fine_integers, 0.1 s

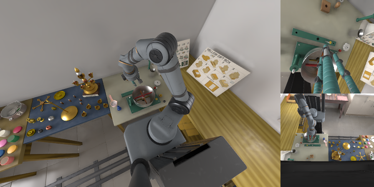R 491 -12 196, 22 -24 -95, 86 -40 31, 43. Base. Head -22 58. Camera 4 143 822, 49 -20 -85, -37 -93 0
49106,-1192,19599,23898,14881,949,4294,0,0,0,-3833,10107

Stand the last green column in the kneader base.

53522,-5471,19201,23662,15024,1412,4297,0,21,0,-3812,10080
